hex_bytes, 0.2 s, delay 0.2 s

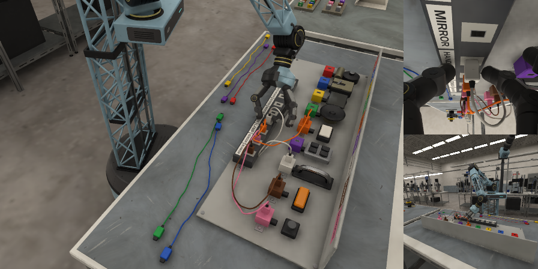R 240 702 832, -22 80 -57, 90 -5 -42, 35, tips 0 -33 175, 30 77 179, 0 25 178, -30 75 179. Base. Camera 773, 0 69 72, 100 0 0

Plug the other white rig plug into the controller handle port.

7F87FE7E2800800800CCF8007E48018007D77FD800800800800800800800800800
